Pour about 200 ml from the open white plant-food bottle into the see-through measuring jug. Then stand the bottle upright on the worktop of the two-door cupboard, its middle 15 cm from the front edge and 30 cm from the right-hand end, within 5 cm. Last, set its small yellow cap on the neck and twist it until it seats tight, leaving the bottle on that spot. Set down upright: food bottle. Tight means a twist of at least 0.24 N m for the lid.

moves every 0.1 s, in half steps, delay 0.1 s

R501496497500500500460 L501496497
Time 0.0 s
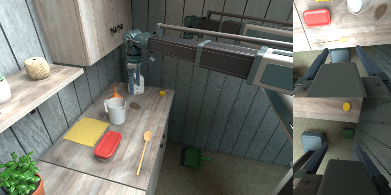C533 R569608536500600500527500596080e583545516 L489608437501600500528500596080e508545420

R496496502504504498460 L508496492
R486496508510510498460 L518496486
R474494516518518496500 L530496474
R461490521526526495466 L539496465
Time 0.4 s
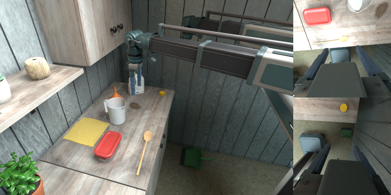C533 R567608538502600505532495595059e581545515 L491608435501600500528500596080e509545419

R445484529536534497500 L551496456
R426474535546538501500 L563496449
R410464533552538508500 L569496443
R398454527553536516500 L570496441
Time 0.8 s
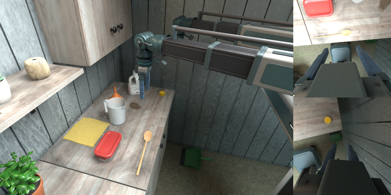C533 R553605545507594532554469578032e568545508 L502608425500600500528500596080e520545410

R391446520552532525500 L570496441
R382440510551526532500 L571496443
R377434497547520538500 L573496442
R375432485542514541500 L572496440
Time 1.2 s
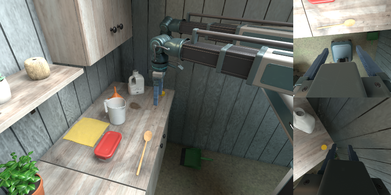C533 R528594549501577564576458549032e550545495 L517608413500600500528500596080e535545398

R380432474536508543500 L570496441
R382432464532504543500 L569498443
R384432455528498544500 L571498443
R389436446524494544500 L569498443
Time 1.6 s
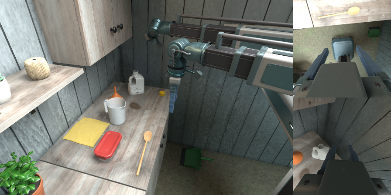C533 R502581543484556582590474536032e535545481 L532608401500600500528500596080e550545386

R399440444519492539500 L566498447
R417450449514492533500 L555498456
R436462458509492526500 L542498466
R455472467506494519500 L533498475
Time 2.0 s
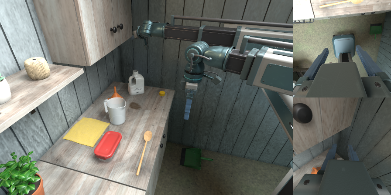C533 R481570532466538586592494539032e525545469 L545608391500600500528500596080e564545375

R476480480503496512500 L521498482
R492488491
hold
L502498499501500502500
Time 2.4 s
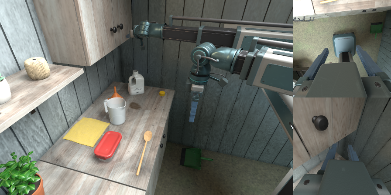C533 R476567528462534586591500541032e523545465 L548608388501600500528500596080e568545372

R504496498500500500500
hold
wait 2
R505496496
L504498498
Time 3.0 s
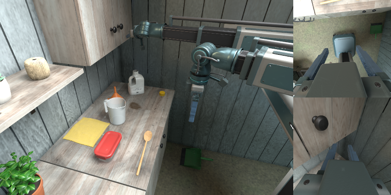C533 R476567528462534586591500541032e523545465 L548608388500600500528500596080e568545372

hold
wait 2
R504496498
R504500498 L502502499
R504508498e500512500 L502510499e499512503
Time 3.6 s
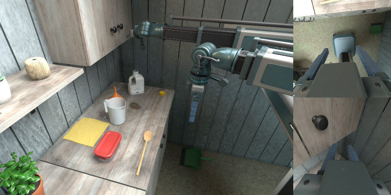C533 R477567528462534586591500541032e523545465 L548608388500600500528500596080e568545372

R502516499e500520500 L504518498e499520503
R502522499e500528500 L503526497e499528503
R502530499e500534500 L501532497e499534503
R504536498e500540500 L502538499e497540503
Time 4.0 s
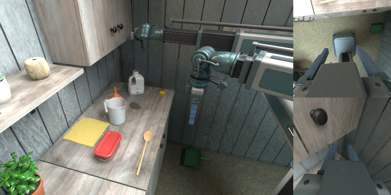C533 R477571528462534586591500541032e523549465 L548612388500600500528500596080e568549372

R504542498e500542500 L502546499e499542503
R503548497e500544500 L504550498e499544503
R501552497e499544503 L504554498e499544503
R501548497e498544501 L502554499e499544503
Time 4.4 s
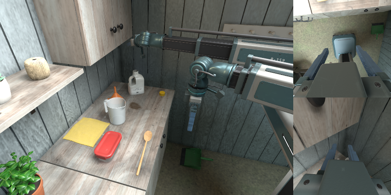C533 R477581528462535586591500541032e523559465 L548621388500600500528500596080e568559372

R504546498e500544500 L501554497e497544503
R504546498e500544500 L501556497e498544501
R504544498e500544500 L502554499e499544503
R502548499e498544501 L502556499e499544503
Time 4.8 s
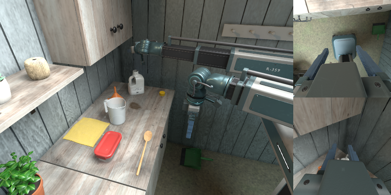C533 R477591528462535585591500541032e523569465 L548631388500600500528500596080e568569372

R502546499e498544501 L504556498e499544503
R502546499e500544500 L503556497e499544503
R503546497e500544500 L501556497e499544503
R503546497e500544500 L502556499e497544503
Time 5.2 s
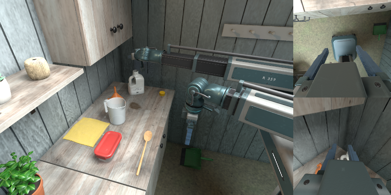C533 R477601528462536585591500541032e523579465 L548642388500600500528500596080e568579372

R503542497e500544500 L502554499e499544503
R502544499e500544500 L502554499e499544503
R502546499e498544501 L502556499e499544503
R502546499e500544500 L502556499e499544503
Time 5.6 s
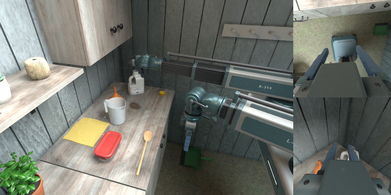C533 R477611528462535585591500541032e523589465 L548651388500600500528500596080e568589372

R504546498e500544500 L503556497e499544503
R504546498e500544500 L503556497e499544503
R502546499e500544500 L502556499e499544503
R501544497e500544500 L502556499e497544503
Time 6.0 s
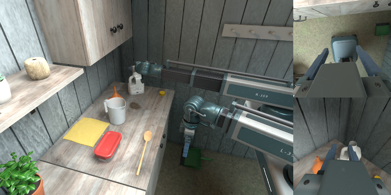C533 R477621528462536585591500541032e523599465 L548662388500600500528500596080e568599371

R501544497e500544500 L502554499e499544503
R503546497e500544500 L502556499e499544503
R502544499e500544500 L502554499e499544503
R502546499e500544500 L501556497e499544503
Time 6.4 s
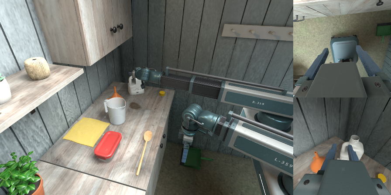C533 R477631528462536585591500541032e523609465 L548671388500600500528500596080e568609372

R502546499e500544500 L501554497e499544503
R504546498e500544500 L502556499e499544503
R504546498e500544500 L502556499e499544503
R502544499e500544500 L502554499e499544503
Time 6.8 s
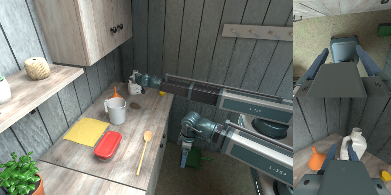C533 R477641528462536585591500541032e523619465 L548682388500600500528500596080e568619372

R502544499e500544500 L502554499e499544503
R501542497e500544500 L502552499e499544503
R501538497e501544497 L501548497e499544503
R501530497e501542497 L501540497e499542503
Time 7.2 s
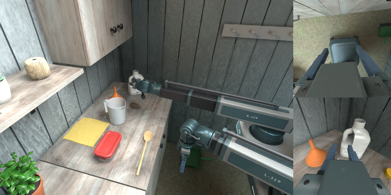C533 R477651528462535585591500541032e523629465 L548691388500600500528500596080e568629372

R504522498503500501500e502532499 L502528499e499532503
R504514498e502520499 L502516499e499520503
R502506499e500510500 L502508499e499510503
hold
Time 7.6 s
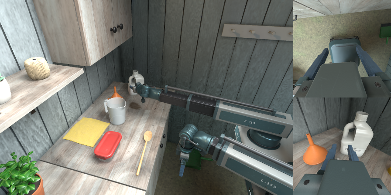C533 R477657528462534586591500541032e523636465 L548698388500600500528500596080e568636372

hold
hold
hold
R499498513500502500500
R496498530498508501500
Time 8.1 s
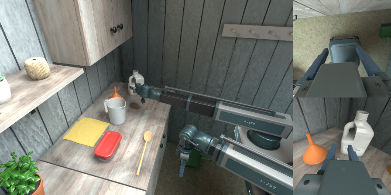C533 R477658528462534586591500541032e523636465 L548699388500600500528500596080e568636372

R488502547497518499500
R482506554495528498500
R479506557496534500500
R479504557496534500500
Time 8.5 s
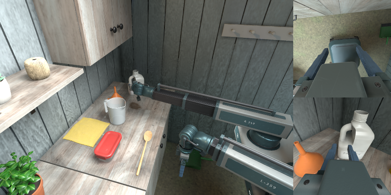C533 R473659539476536590597500526032e513636472 L548699388500600500528500596080e568636372

R483504560497526499500
R488502562497518499500
R495498559
R498496551
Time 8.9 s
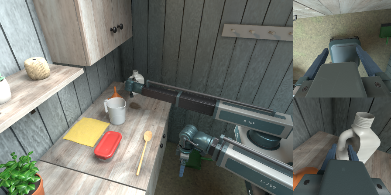C533 R469661552492538592600500508032e498636483 L548699388500600500528500596080e568636372

R500494535500500500500
R500494526
R499496513
hold
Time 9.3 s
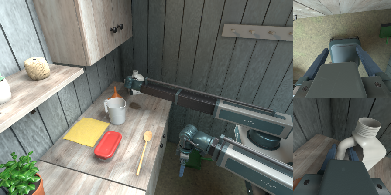C533 R469661560493538592600500508032e496636491 L548699388500600500528500596080e568636372

R501494497
R501494497500500500468
hold
hold
hold
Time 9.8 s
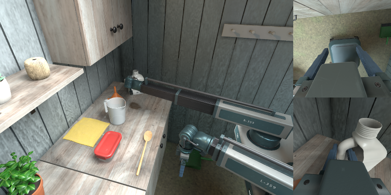C533 R469661560493538592600500508026e495636492 L548699388500600500528500596080e568636372

hold
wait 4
R498494496
hold
hold
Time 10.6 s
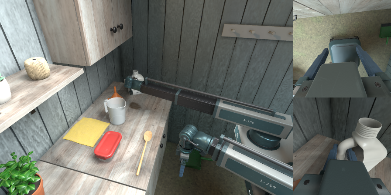C533 R469661560492538592600501508025e495636491 L548699388500600500528500596080e568636372

hold
R501490497 L501492497
R501480497e500484500 L501482497e499484503
R504462498e500470500 L503468497e499470503
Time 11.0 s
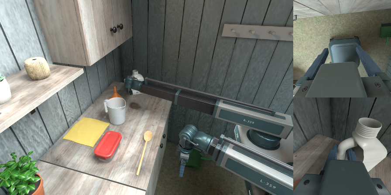C533 R468661560492538592600501508025e495636491 L548699388500600500528500596080e568636372

R505446498e499460498 L504452498e499460503
R503432497e500456496 L502440499e497456503
R503432497501500497500e498454495 L501438497e497454503
R503438497e498456496 L501440497e497456503
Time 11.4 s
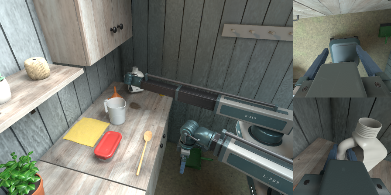C533 R469652560492537592600501508025e496628491 L548691388500600500528500596080e569628372

R503442497e497456499 L501440497e497456503
R501444497e497456499 L502440499e497456503
R501444497e497456499 L501442497e497456503
R503446497498500496500e497456499 L503444497e497456503
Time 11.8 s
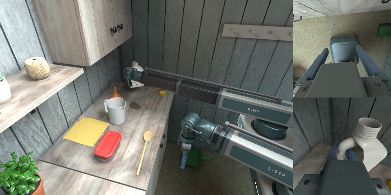C533 R469641560492537593600501508025e495618491 L548681388500600500528500596080e569618372

R503454497e498456501 L503454497e497456503
R503470497e499474503 L502470499e497474503
hold
R501494497
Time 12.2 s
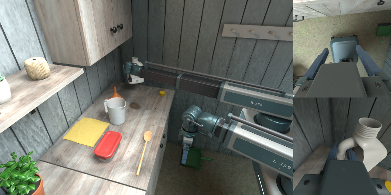C533 R469634560493538592600500508025e495609491 L548672388500600500528500596080e569609372

hold
hold
R506492493
R518494481499494503500
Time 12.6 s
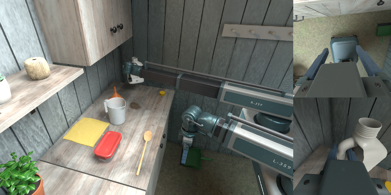C533 R469634560493538592600500508025e495610491 L548672388500600500528500596080e568610372

R532498464498488510500
R552500444494482516500
R563502429491476519500
R565502424489474520500
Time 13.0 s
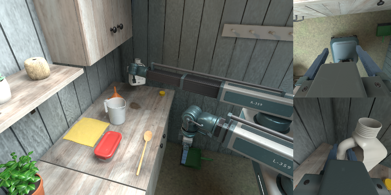C533 R475635553482540590598509516025e508610486 L548672388500600500528500596080e569610372

R563500424489474520500
R557500427488474518500
R553500427486474519500
R549500426484474518500
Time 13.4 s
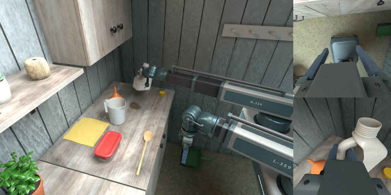C533 R488637537457542580590527534025e536610475 L548672388500600500528500596080e568610372

R549498426484474518500
R543496429483474516500
R539496430483474516500
R536494432480474515500
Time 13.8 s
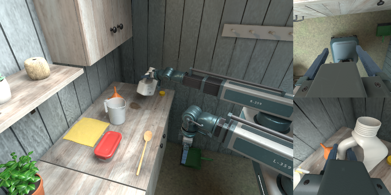C533 R498637522437544564577544546025e558610469 L548672388500600500528500596080e568610372

R532492434480472515500
R528492435480472513500
R525490437479474511500
R518488436479474511500
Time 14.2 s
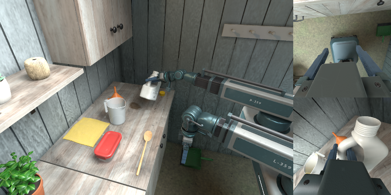C533 R504637508421543543561560552025e574610467 L548672388500600500528500596080e568610372

R514488437478474510500
R510486439475472509500
R506484438475472509500
R500484441475472507500
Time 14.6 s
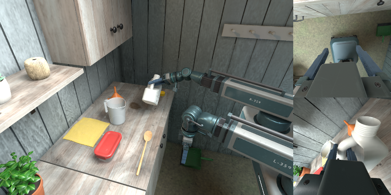C533 R508636495411541519544574550025e582610467 L548672388500600500528500596080e568610372

R496484441474472505500
R491482445476474504500
R487480445475474502500
R482478444474472500500
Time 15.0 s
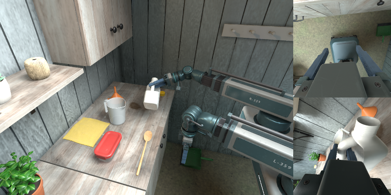C533 R507633483407537493531585543025e583610471 L548672388500600500528500596080e568610372

R477478447474474500500
R472476447473474499500
R468476446473472499500
R463476451474474496500
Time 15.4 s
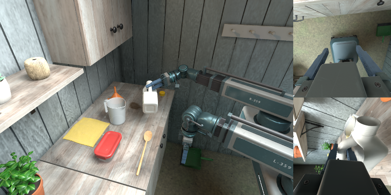C533 R501630471411532467522593530025e576610476 L548672388500600500528500596080e568610372

R456476449476474495500
R443480440485470496500
R433488431494466496500
R425492428499464498500
